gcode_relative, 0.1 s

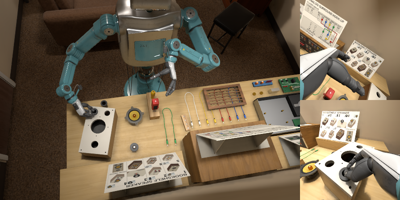R 450 -415 989, 2 62 -78, 100 0 2, 0, tips 17 38 121, 17 60 124, 6 43 72. L 464 -6 1281, 47 -78 -42, -77 -59 24, 96, tips 15 12 123, 21 -106 124, 4 -106 125. Base. Camera 922 -167 2238, -37 9 -92, 15 99 4

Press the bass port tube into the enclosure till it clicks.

T1 G91 G1 X0.1 Y-3.0 Z11.3
T1 M100 (thumb) -0.2 -1.8 0.7
T1 M100 (index) 0.1 1.7 0.5
